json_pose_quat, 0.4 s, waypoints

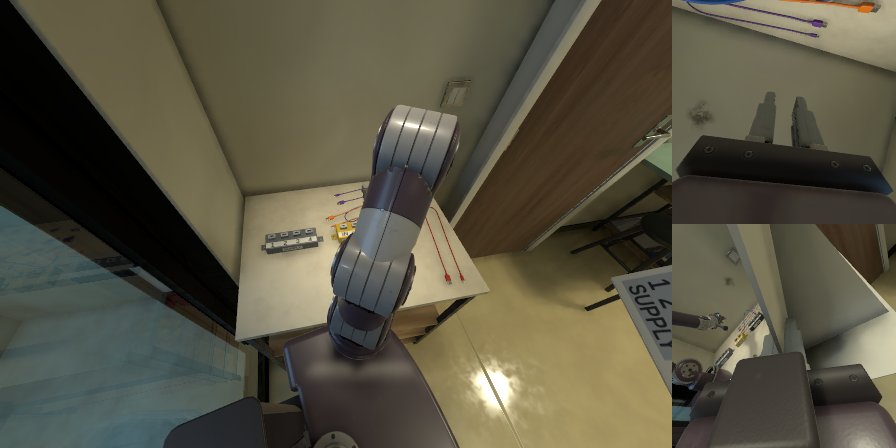R 468 -265 336, 43 88 -22, 72 -48 -49, 7. L 259 556 207, 11 85 -51, -99 11 -4, 24. Base. Head 70 52. Camera -32 70 735, 21 58 -79, 94 -34 0
{"right": {"position": [0.468, -0.265, 0.336], "rotation": [0.458, -0.748, -0.224, -0.425], "gripper": 0.007}, "left": {"position": [0.259, 0.556, 0.207], "rotation": [0.379, -0.589, 0.640, 0.316], "gripper": 0.024}, "base": [0.000, 0.000, 0.000], "head": [1.221, 0.907]}

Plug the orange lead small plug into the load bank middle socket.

{"right": {"position": [0.468, -0.264, 0.337], "rotation": [0.461, -0.744, -0.224, -0.428], "gripper": 0.000}, "left": {"position": [0.216, 0.583, 0.207], "rotation": [0.323, -0.719, 0.477, 0.389], "gripper": 0.025}, "base": [0.000, 0.000, -0.001], "head": [1.219, 0.908]}
